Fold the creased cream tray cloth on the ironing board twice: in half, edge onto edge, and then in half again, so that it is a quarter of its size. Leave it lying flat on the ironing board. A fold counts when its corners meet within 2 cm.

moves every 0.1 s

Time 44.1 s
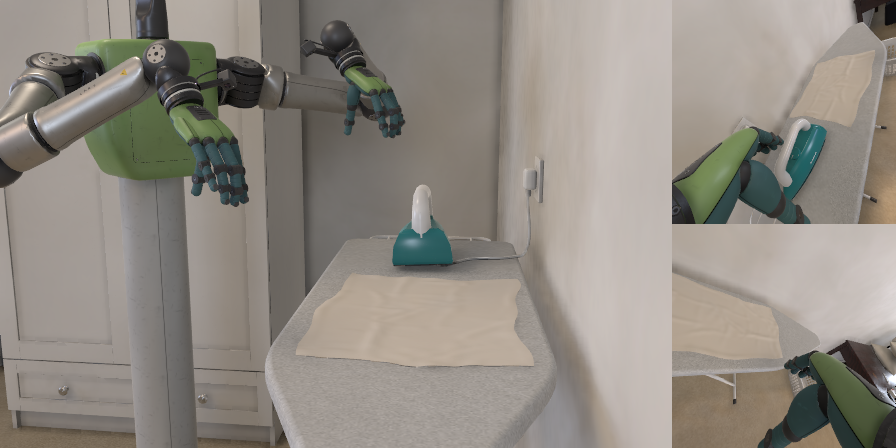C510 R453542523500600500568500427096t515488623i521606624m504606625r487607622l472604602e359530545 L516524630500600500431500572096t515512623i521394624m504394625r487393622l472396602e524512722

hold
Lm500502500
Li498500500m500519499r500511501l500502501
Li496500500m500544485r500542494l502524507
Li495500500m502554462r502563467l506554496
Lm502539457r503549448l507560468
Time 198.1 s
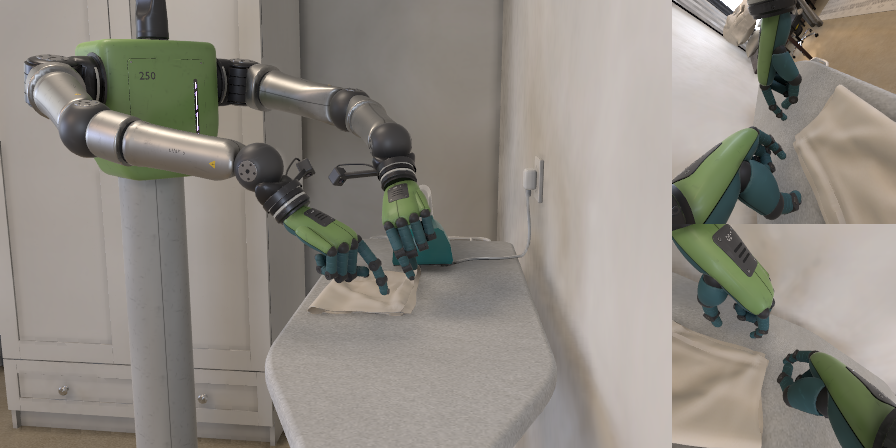C510 R500578513512599509588494452000t533578594i528610621m506540564r490537559l478538554e396518553 L530572534530595494515502599031t515485624i515421625m506456574r491460566l479461559e507514642

R485478495501498497500 L487476516501491501500t500502500i500498500
R481474495501498497500 L482473523500489501500t500506500i500494500e521475524
R478474495501498497500 L478472528500488501500t500502500i500498500
R478476495501497496500 L476473530501488501500t500508500i500493500
R478479495501497497500 L476476530501488502500t500502500i500498500
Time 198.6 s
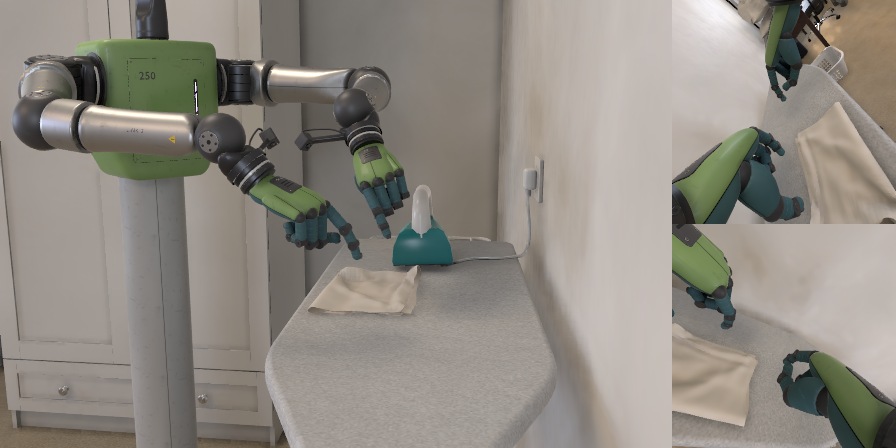C510 R488564510518598511589488456000t533578594i528610621m506540564r490537559l478538554e381514545 L519557548530596501493502600045t515494625i515412625m506456574r491460566l479461559e517503654

R480482495501498497500 L479480528501490502500t500506500i500494500
R484485496 L482483523501492501500t500503500i500497500
R489490497501499499500 L486488517501494501500t500508500i500492500e504490507
R493493499501499499500 L491492511500496501500t500512500i500489500e502492504
R496497499 Lt500513498i500487498
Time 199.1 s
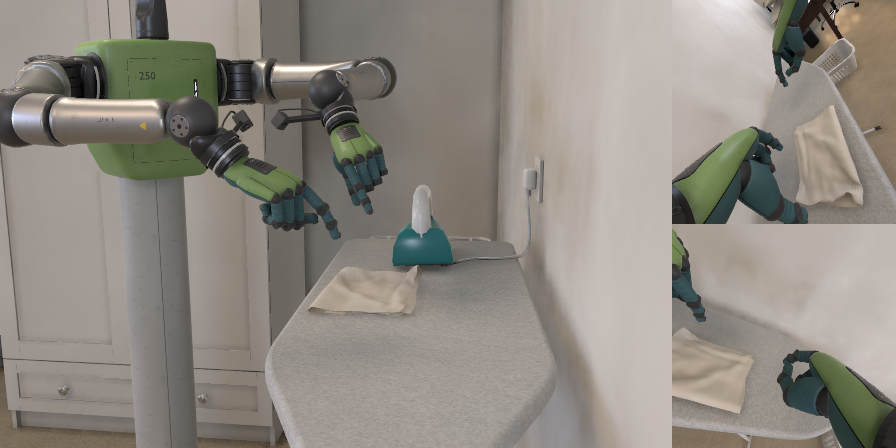C510 R482557508521597513589486457000t533578594i528610621m506540564r490537559l478538554e371513542 L511550558527596504481502598063t515506624i515400625m506456574r491460566l479461559e521497661

L499500501501499500500
R500501500
Lt500502500
hold
hold
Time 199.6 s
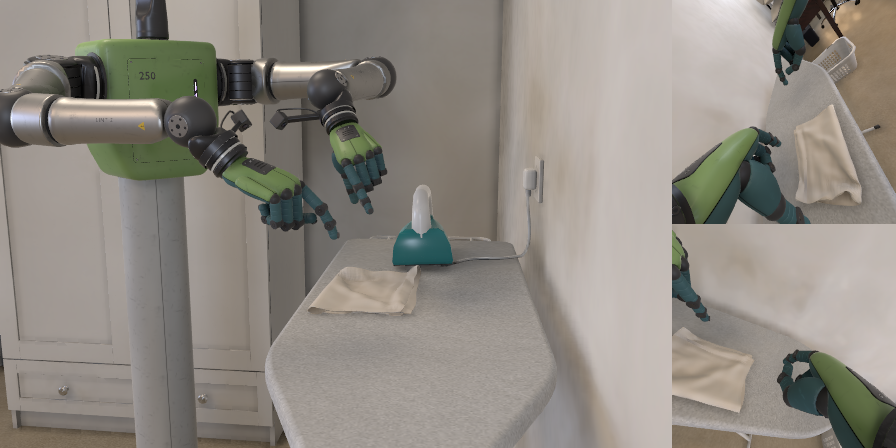C510 R482557508521597513590486458000t533578594i528610621m506540564r490537559l478538554e371513542 L511551558527596505480501598072t515513623i515394624m506456574r491460566l479461559e520497661

hold
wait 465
L506503497499499500500
L513507494497498499500
L522513490496498498500
L529518487495497498500
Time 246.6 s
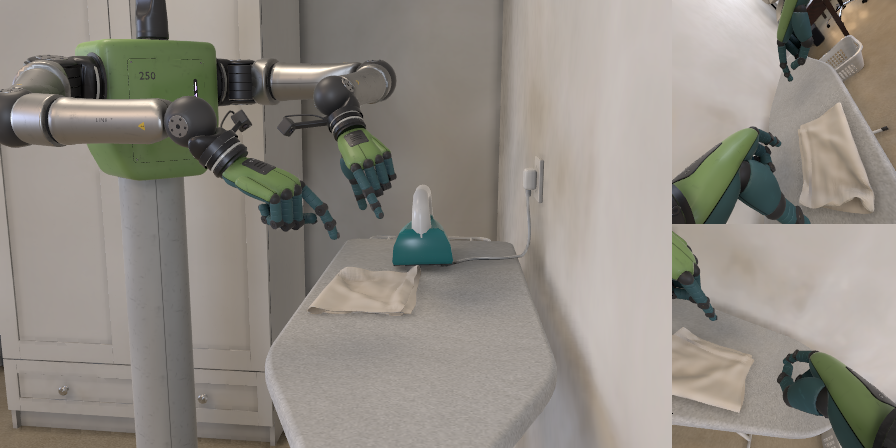C510 R482557508521597513590486458000t533578594i528610621m506540564r490537559l478538554e371513542 L516554556529596502478505598072t515512623i515394624m506456574r491460566l479461559e520500661

L534524485494497498500
L536528484495497498500e496516493
L532530486497498499500
L526528489
L517524494
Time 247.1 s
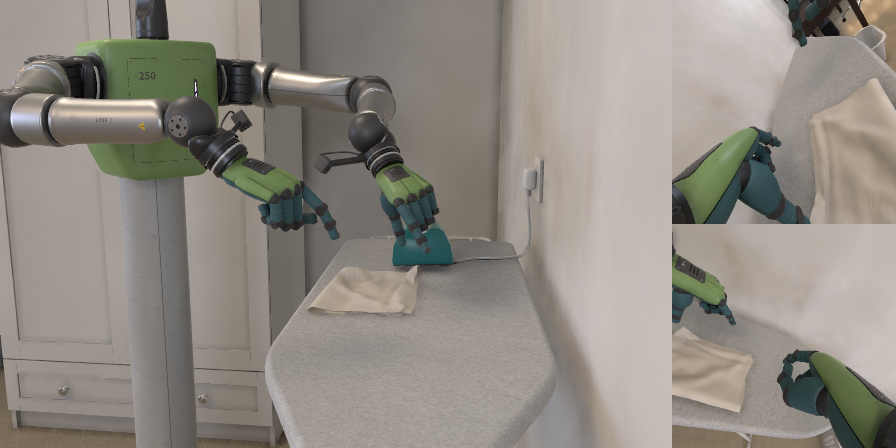C510 R482557508521597513589486458000t533578594i528610621m506540564r490537559l478538554e371513542 L534568548531595497475511596072t515512623i515394624m506456574r491460566l479461559e518509657

L509516497
L503508498
hold
hold
hold
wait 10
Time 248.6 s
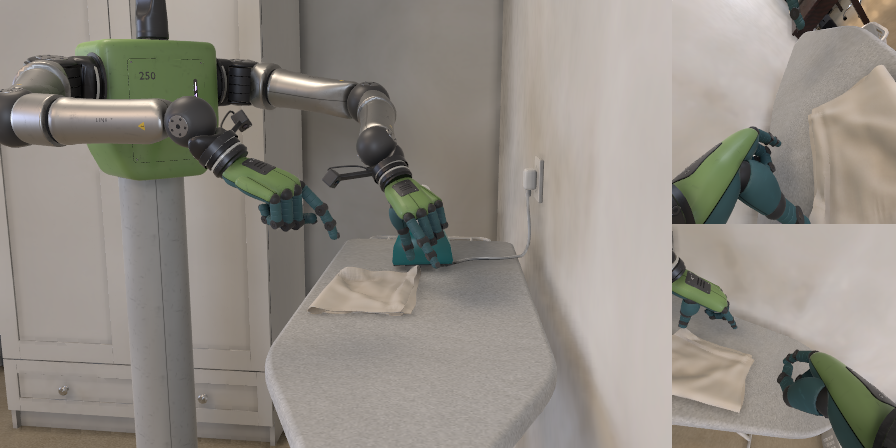C510 R482557508521597513590486458000t533578594i528610621m506540564r490537559l478538554e371513542 L536572547531595497475512596072t515512623i515394624m506456574r491460566l479461559e517511656

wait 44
L501502502
L502504503
L502505502
L501505501
L501505501
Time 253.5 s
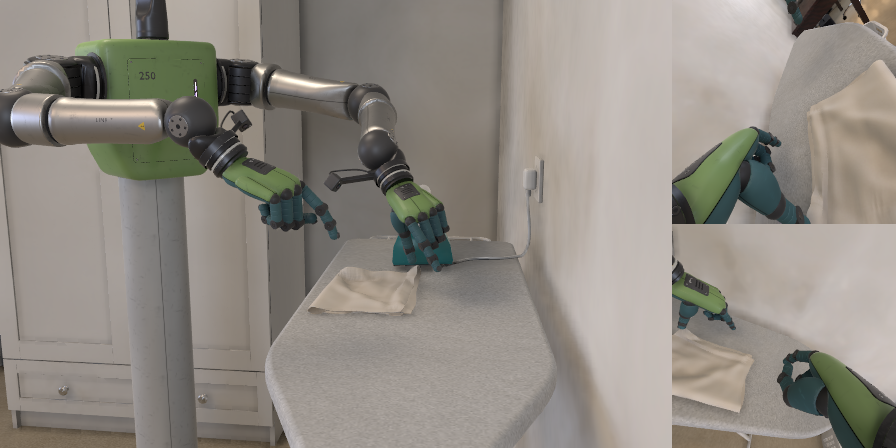C510 R482557508521597513590486458000t533578594i528610621m506540564r490537559l478538554e371513542 L537574548531595497475512596072t515512623i515394624m506456574r491460566l479461559e517512656

L502505500
L502505500
L501505500
L501506500
L501506499
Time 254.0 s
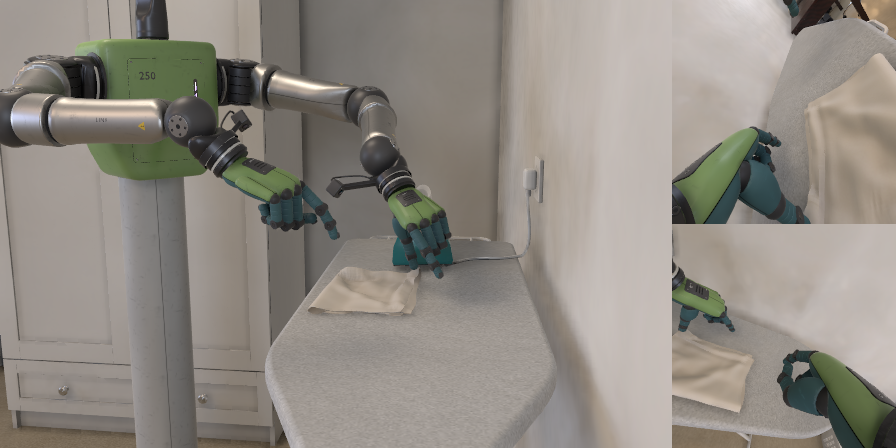C510 R482557508521597513590486458000t533578594i528610621m506540564r490537559l478538554e371513542 L538577548531595497475512596072t515512623i515394624m506456574r491460566l479461559e516514656

L501506500
L501505500
L501504500
L500503500
L500503500
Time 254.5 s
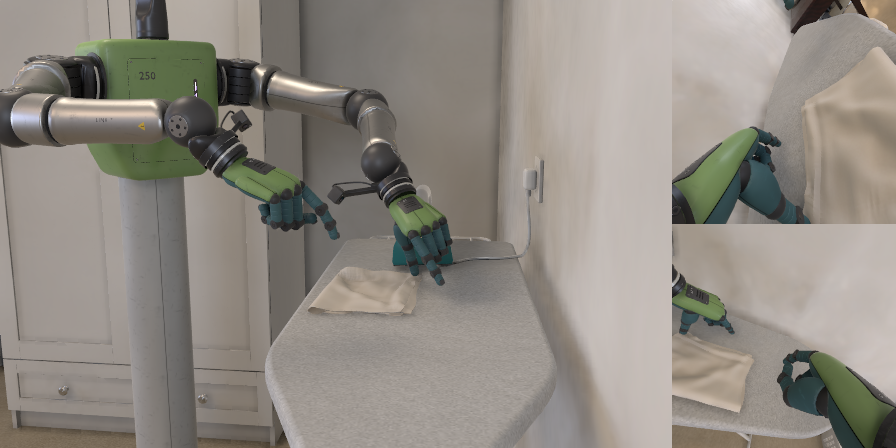C510 R482557508521597513590486458000t533578594i528610621m506540564r490537559l478538554e371513542 L538580548531595497475512596072t515512623i515394624m506456574r491460566l479461559e516515656

L500503500
L500503500
L499503500
L499503500
hold
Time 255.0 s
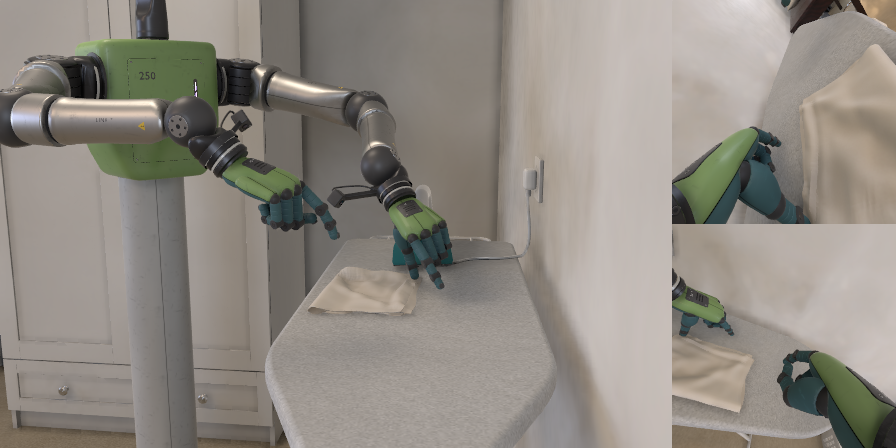C510 R482557508521597513590486458000t533578594i528610621m506540564r490537559l478538554e371513542 L538581548531595497475512596072t515512623i515394624m506456574r491460566l479461559e516516655

hold
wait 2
L500497500
L500495500e501494499
L500494500
L500494500
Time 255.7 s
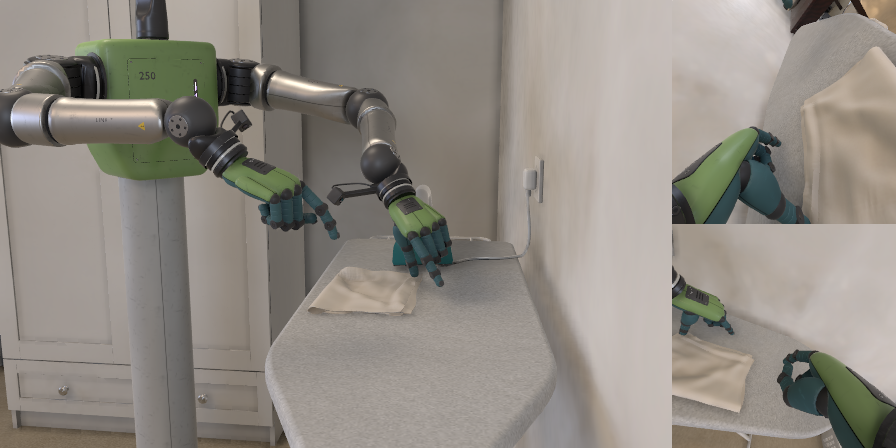C510 R482557508521597513590486458000t533578594i528610621m506540564r490537559l478538554e371513542 L538580548531595497475512596072t515512623i515394624m506456574r491460566l479461559e516515655

L500495500
L500494500
L500494500
L500494500
L499495500
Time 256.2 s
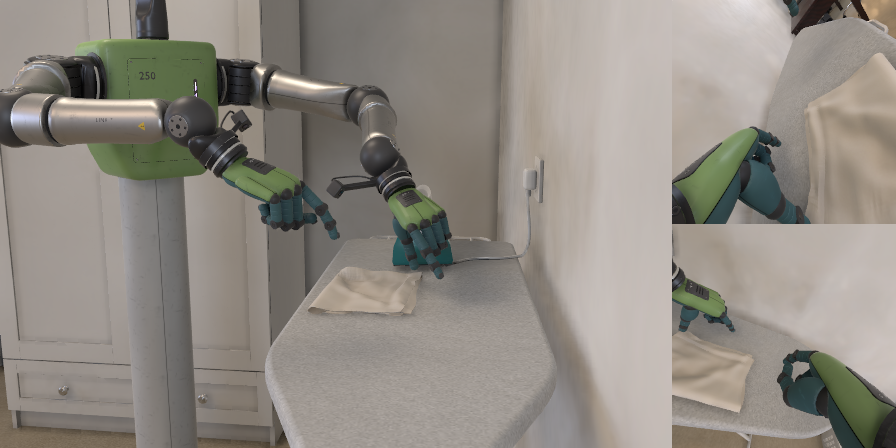C510 R482557508521597513590486458000t533578594i528610621m506540564r490537559l478538554e371513542 L538577548531595497475512596072t515512623i515394624m506456574r491460566l479461559e516513656

L499495500
L499495501
L499494501
L499494500
L498494499
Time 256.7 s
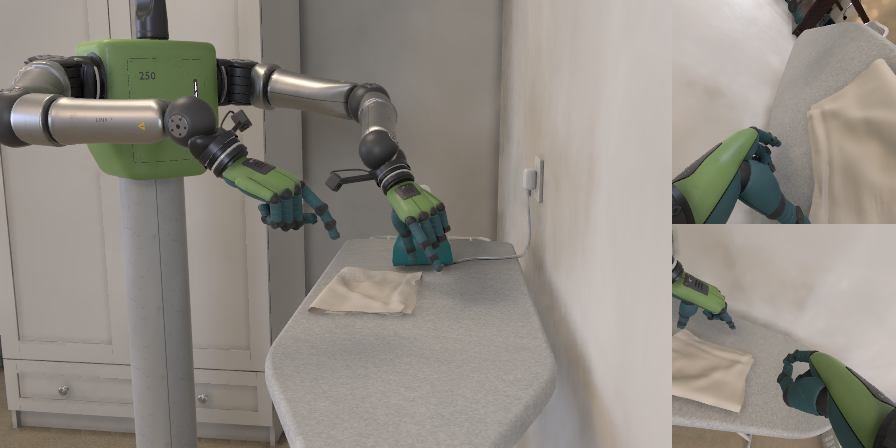C510 R482557508521597513590486458000t533578594i528610621m506540564r490537559l478538554e371513542 L537574548531595497475512596072t515512623i515394624m506456574r491460566l479461559e517512656

L498495500
L498495501
L498495501
L497495500
L497495501
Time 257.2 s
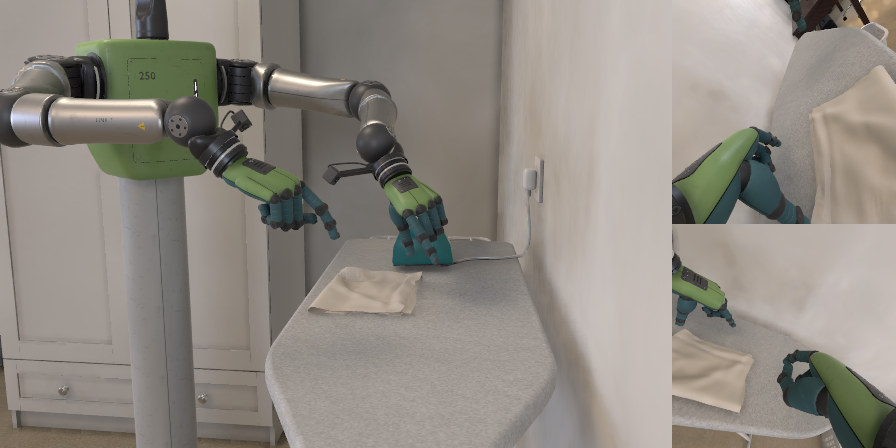C510 R482557508521597513590486458000t533578594i528610621m506540564r490537559l478538554e371513542 L536571548531595497475512596072t515512623i515394624m506456574r491460566l479461559e518510657

L498496501
hold
hold
hold
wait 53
L498493501
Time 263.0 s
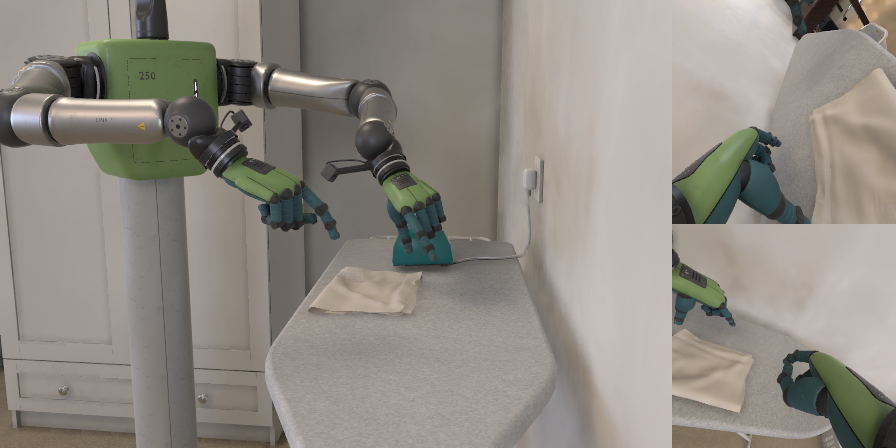C510 R482557508521597513590486458000t533578594i528610621m506540564r490537559l478538554e371513542 L535570549531595497475512596072t515512623i515394624m506456574r491460566l479461559e518510657

L494485502
L487476505e505485506
L479471509e506482508
L471469512e506483509
L465471514e505484508
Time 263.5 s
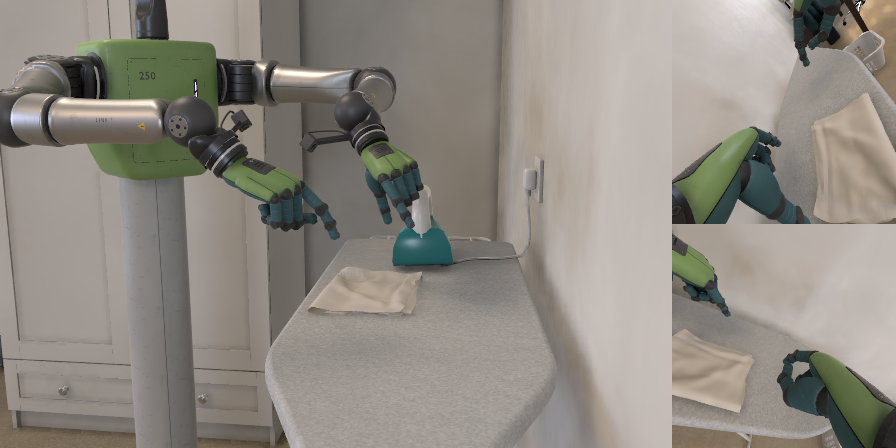C510 R482557508521597513590486458000t533578594i528610621m506540564r490537559l478538554e371513542 L524555553531595496475512596072t515512623i515394624m506456574r491460566l479461559e520503661

L465476514
L469482512
L477488509
L484492506
L492497503
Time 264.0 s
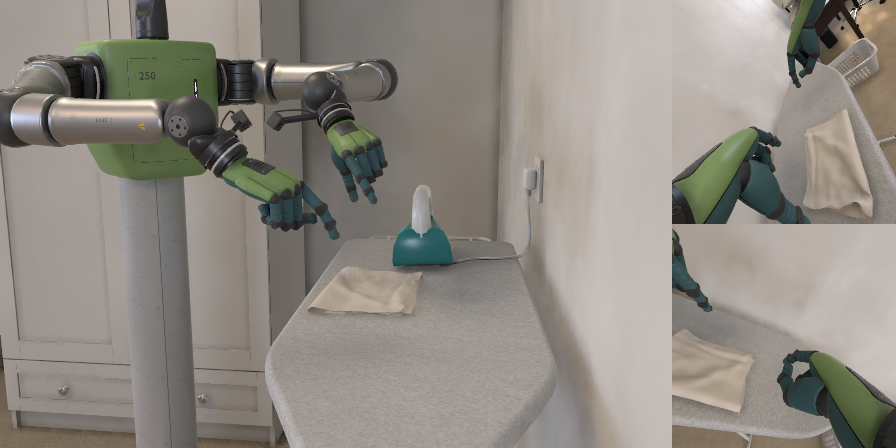C510 R482557508521597513590486458000t533578594i528610621m506540564r490537559l478538554e371513542 L511548558531595496475512596072t515512623i515394624m506456574r491460566l479461559e522498663

hold
hold
L500500500
hold
hold
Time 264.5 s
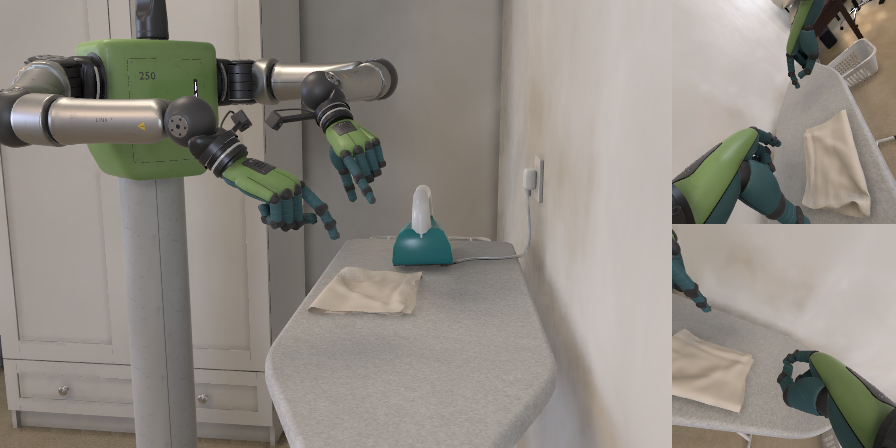C510 R482557508521597513590486458000t533578594i528610621m506540564r490537559l478538554e371513542 L511548558531595497474512596072t515512623i515394624m506456574r491460566l479461559e521498663

hold
hold
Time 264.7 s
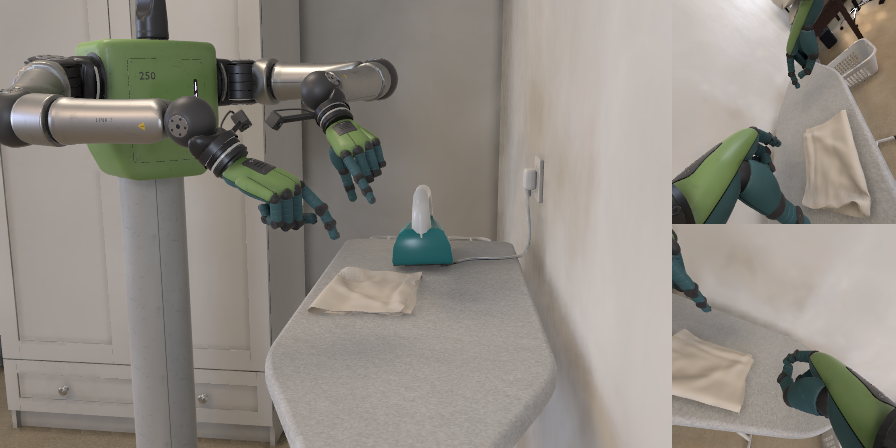C510 R482557508521597513590486458000t533578594i528610621m506540564r490537559l478538554e371513542 L511548558531595497474512596072t515512623i515394624m506456574r491460566l479461559e521498663

hold
hold
hold
hold
hold
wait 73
done
